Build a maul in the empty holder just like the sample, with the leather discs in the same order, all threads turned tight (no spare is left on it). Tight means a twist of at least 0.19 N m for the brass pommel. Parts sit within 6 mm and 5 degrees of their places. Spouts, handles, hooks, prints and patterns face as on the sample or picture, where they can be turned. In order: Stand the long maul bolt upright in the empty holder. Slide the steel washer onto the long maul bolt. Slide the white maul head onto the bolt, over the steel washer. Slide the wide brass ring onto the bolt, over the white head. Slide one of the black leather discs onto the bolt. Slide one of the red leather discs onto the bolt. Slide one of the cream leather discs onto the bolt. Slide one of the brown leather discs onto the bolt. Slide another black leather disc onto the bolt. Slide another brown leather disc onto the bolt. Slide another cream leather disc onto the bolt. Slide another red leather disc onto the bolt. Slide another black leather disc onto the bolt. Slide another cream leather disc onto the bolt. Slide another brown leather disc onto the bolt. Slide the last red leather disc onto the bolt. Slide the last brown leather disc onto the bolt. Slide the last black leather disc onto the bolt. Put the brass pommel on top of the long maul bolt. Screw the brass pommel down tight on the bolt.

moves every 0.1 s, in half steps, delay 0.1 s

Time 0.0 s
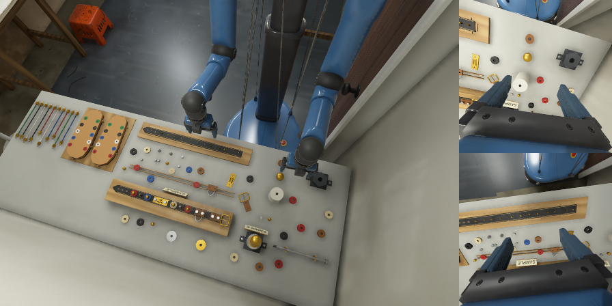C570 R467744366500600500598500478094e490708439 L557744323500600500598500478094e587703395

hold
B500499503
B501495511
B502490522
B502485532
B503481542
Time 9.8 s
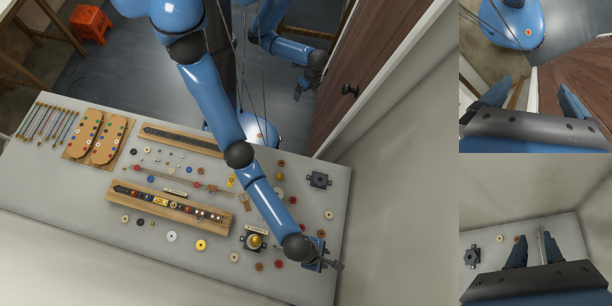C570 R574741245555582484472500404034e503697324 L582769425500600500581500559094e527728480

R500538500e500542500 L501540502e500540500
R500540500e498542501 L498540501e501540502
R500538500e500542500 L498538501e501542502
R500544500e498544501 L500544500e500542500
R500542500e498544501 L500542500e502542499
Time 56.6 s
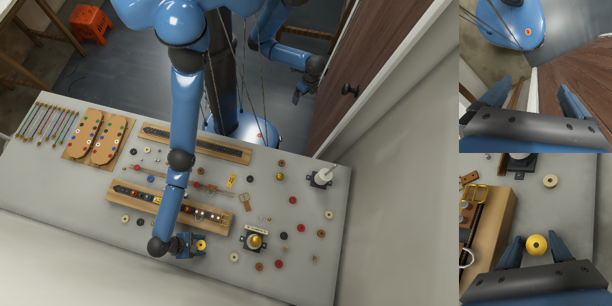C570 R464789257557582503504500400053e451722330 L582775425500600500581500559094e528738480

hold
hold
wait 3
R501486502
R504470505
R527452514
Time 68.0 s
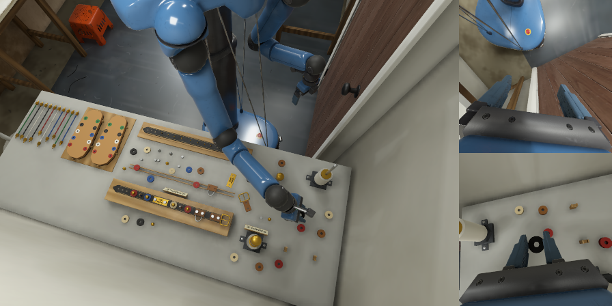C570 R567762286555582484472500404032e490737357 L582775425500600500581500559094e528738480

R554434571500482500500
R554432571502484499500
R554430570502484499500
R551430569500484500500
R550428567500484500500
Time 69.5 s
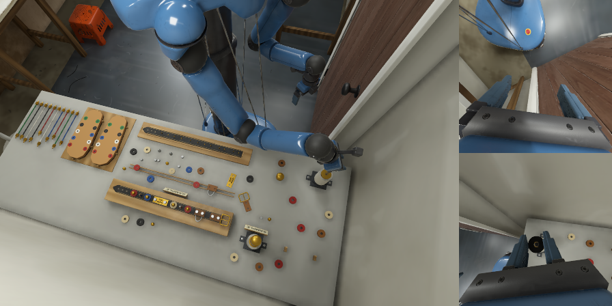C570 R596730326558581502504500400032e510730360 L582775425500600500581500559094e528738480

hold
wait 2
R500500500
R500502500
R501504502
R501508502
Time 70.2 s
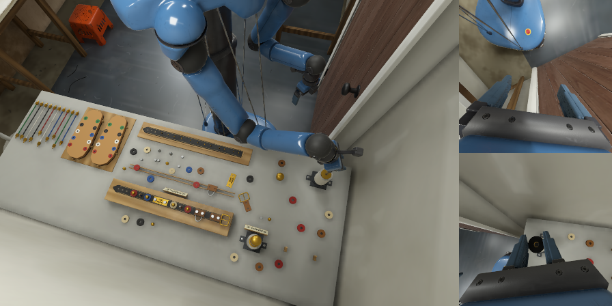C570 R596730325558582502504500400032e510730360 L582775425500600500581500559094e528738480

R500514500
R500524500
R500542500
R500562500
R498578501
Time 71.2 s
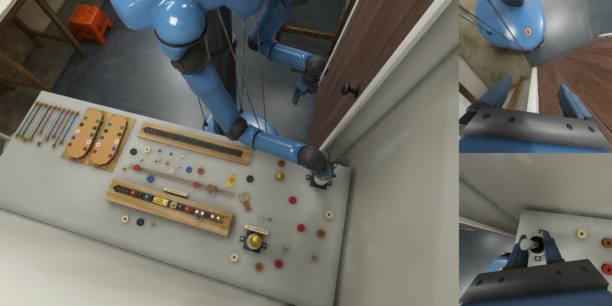C570 R596757326557582502504500400032e501736367 L582775425500600500581500559094e528738480

R500514500
R500508500500500500510
hold
hold
hold
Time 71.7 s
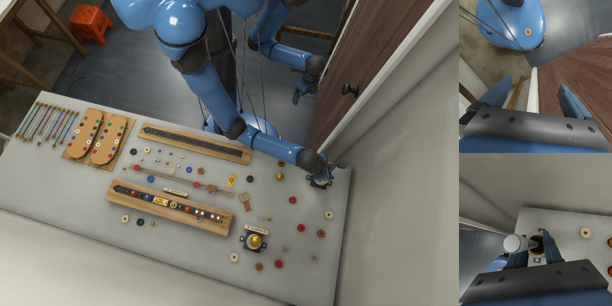C570 R597762326558582502504500400032e500737367 L582775425500600500581500559094e528738480

hold
hold
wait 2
R487494500
R471488499500500500503
R452484497
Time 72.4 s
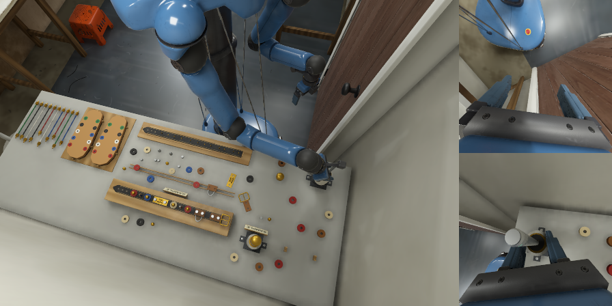C570 R595761325557582502504500400042e499737367 L582775425500600500581500559094e528738480

R437482488
R442496462
R454514431
R468532411
R477542402
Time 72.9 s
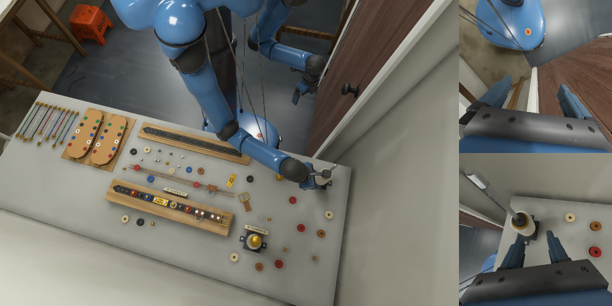C570 R581761314558582502504500400045e492739366 L581775425500600500581500559094e528738480

R476542400
R472540400
R470536401
R470534401498502501500
R477540411
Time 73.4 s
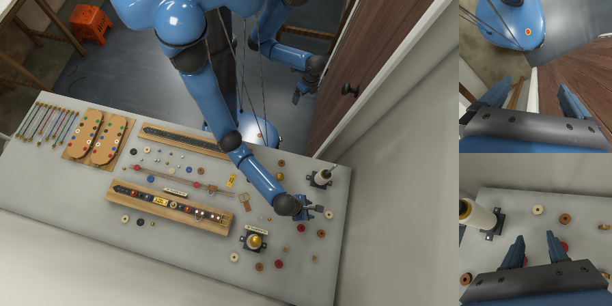C570 R574772287558582503504501400045e494733352 L582775425500600500581500559094e528738480

R482546426
R490542456
R497532484
R499518498
hold
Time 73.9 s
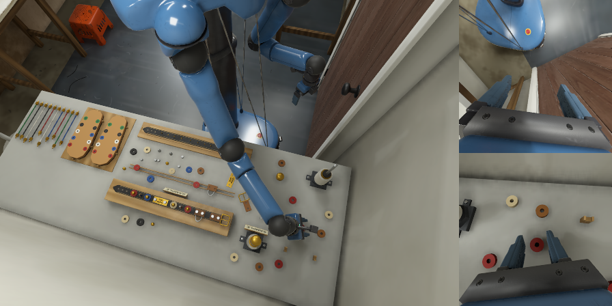C570 R571783273557582502504500400045e496726340 L582775425500600500581500559094e528738480

hold
hold
hold
R501510502
R501522502
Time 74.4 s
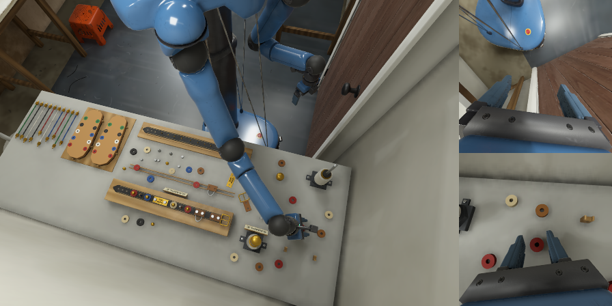C570 R571783273557582502503500400045e496726340 L582775425500600500581500559094e528738480

R499526503
R498524501
R500516500
R500506500
R501502502
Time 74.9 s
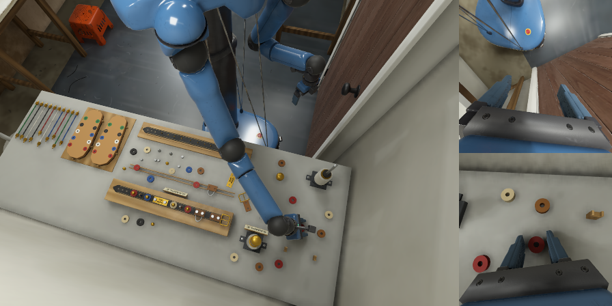C570 R571789274557582502503500400045e497725340 L582775425500600500581500559094e528738480

R501502502500498500478
R500500500
hold
hold
hold
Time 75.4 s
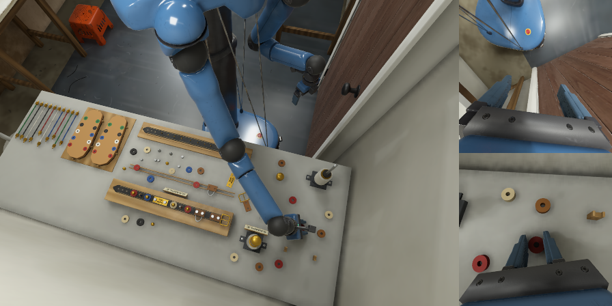C570 R571789274557582502504500400032e497725339 L582775425500600500581500559094e528738480

hold
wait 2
R500486500
R502468504
R508446516
R515426531
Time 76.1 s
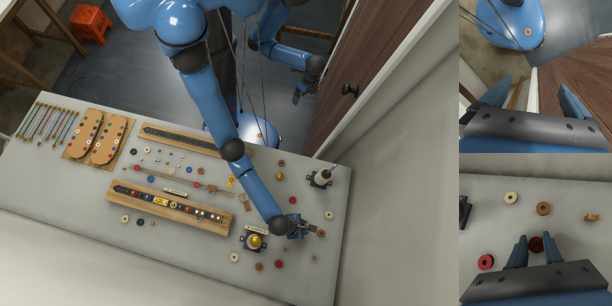C570 R571785274557582502504500400032e497726340 L582775425500600500581500559094e528738480

R523416547
R531414560
R535418568
R537420569
R538422570
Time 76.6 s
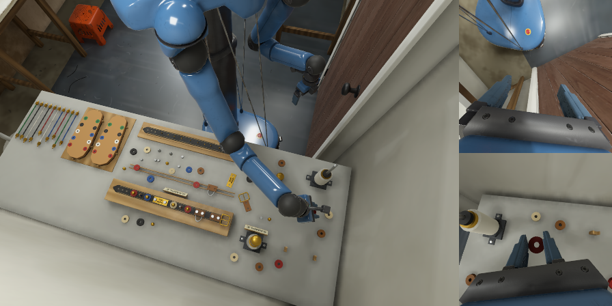C570 R579762289557582502504499400032e497731349 L582775425500600500581500559094e528738480

R536422571
R536422571
R536422571
R536422569
R535422568
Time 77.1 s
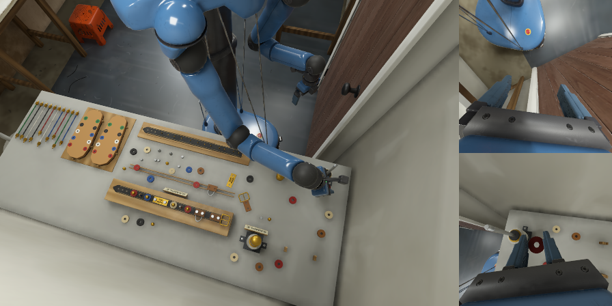C570 R588740309557582502504499400032e503731355 L582775425500600500581500559094e528738480

R536426565502502499500
R533438560
R524470546501500502500
R517500530
R507518514
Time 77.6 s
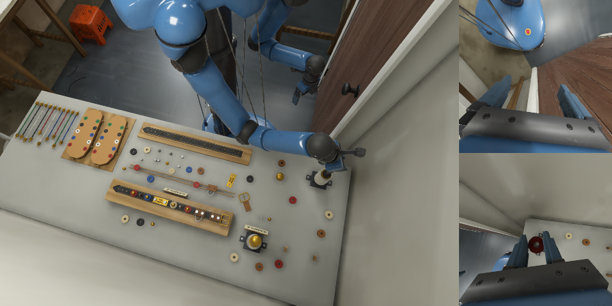C570 R596726325557582502503500400032e511728358 L582775425500600500581500559094e528738480

R500522504
R500514500
R500504500
hold
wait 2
R500502500499500498500
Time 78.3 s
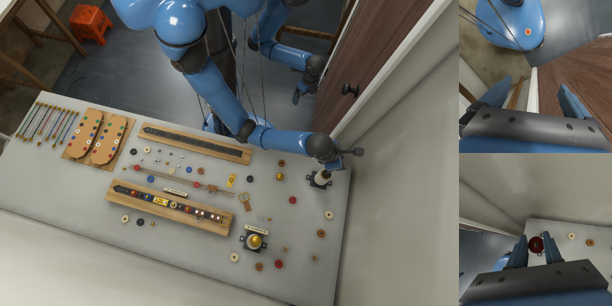C570 R597730326557582502503500400032e510729360 L582775425500600500581500559094e528738480

hold
R500504500
R500508500500498500500
R500514500
R500522500
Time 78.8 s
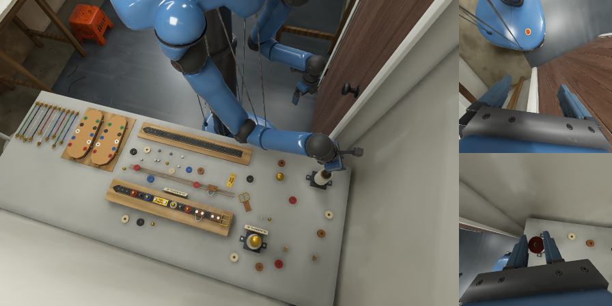C570 R597731326557582502504500400032e510730361 L582775425500600500581500559094e528738480

R498540501
R498556501
R500572500
R500580500
R500576500
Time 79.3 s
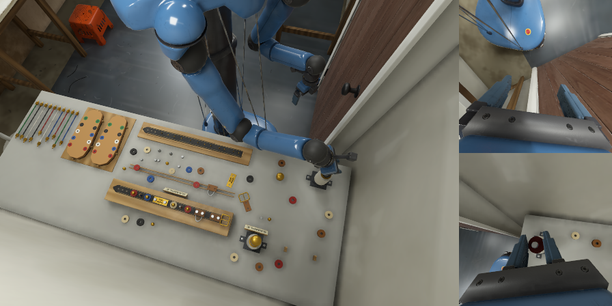C570 R597744326557582502504500400032e505734364 L582775425500600500581500559094e528738480

R498564501
R498544501
R500528500
R500514500
R500506500500500500510
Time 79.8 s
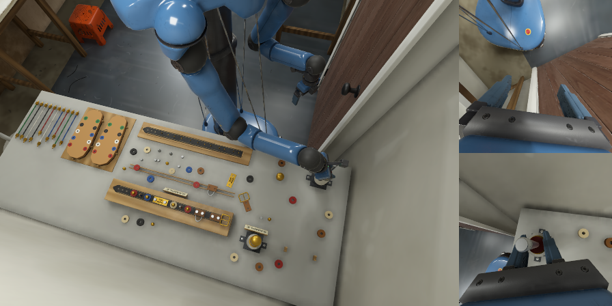C570 R597759326557582502504500400032e500737367 L582775425500600500581500559094e528738480

R500502500
hold
hold
hold
hold
R489496501
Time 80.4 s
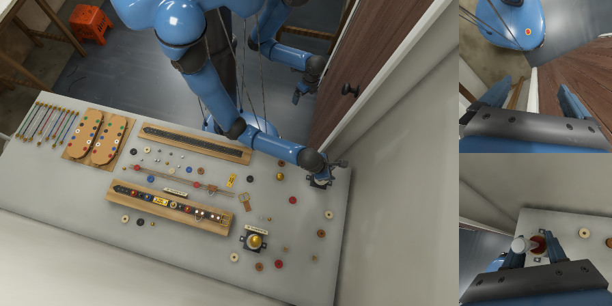C570 R597760326557582502504500400042e500737367 L582775425500600500581500559094e528738480

R473490500
R454484498500502500503
R446480493
R461490479500506500500
R485504459500508500500
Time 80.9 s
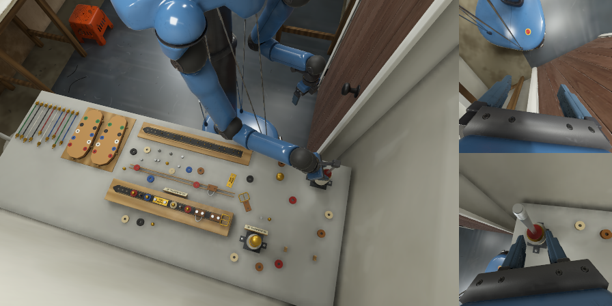C570 R588757325557582502503500400042e495739368 L582775425500600500581500559094e528738480

R511522439500510500500
R532536423500514500500
R536546414500516500500
R534548410500516500500
R536550414500516500500
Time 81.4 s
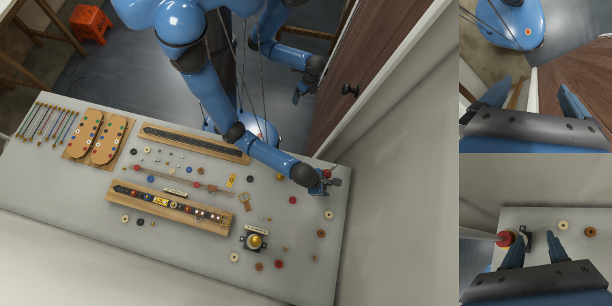C570 R591764308557582496492500400045e499735361 L582775425500600500581500559094e528738480

R538550417498516501500
R535554430498516501500
R530556448499512498500
R519548471499508498500
R508532489
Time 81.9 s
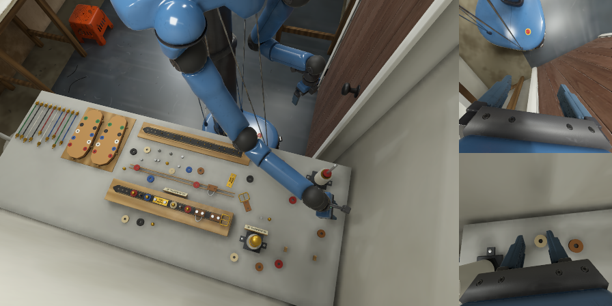C570 R600777289556582489480501402045e510724349 L582775425500600500581500559094e528738480

R502514499
R501504502498500501500
hold
hold
hold
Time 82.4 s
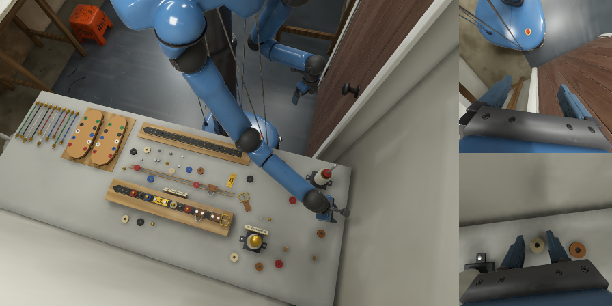C570 R602783286556582487478500403045e512723348 L582775425500600500581500559094e528738480

R498510501
R498522501
R498526501
R499522503
R499514503
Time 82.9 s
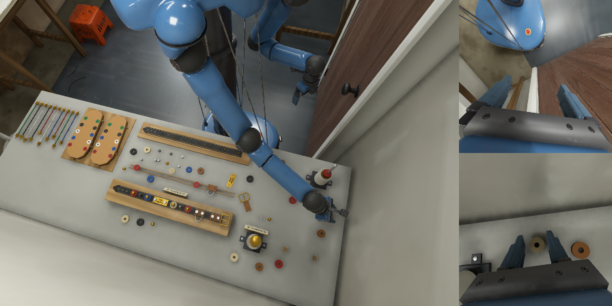C570 R602787286556582487477500403045e512722347 L582775425500600500581500559094e528738480

R500506500
hold
hold
R500500500500500500478
hold
hold
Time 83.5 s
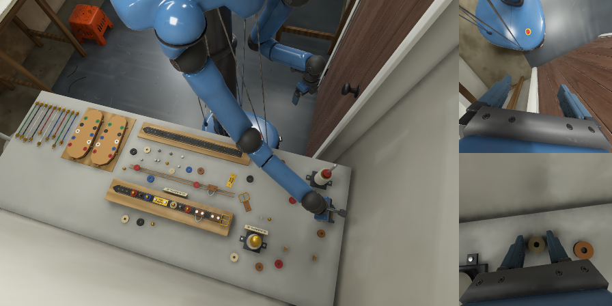C570 R602789287556582487478500403045e512722347 L582775425500600500581500559094e528738480

hold
hold
hold
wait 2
R500488500
R499474503
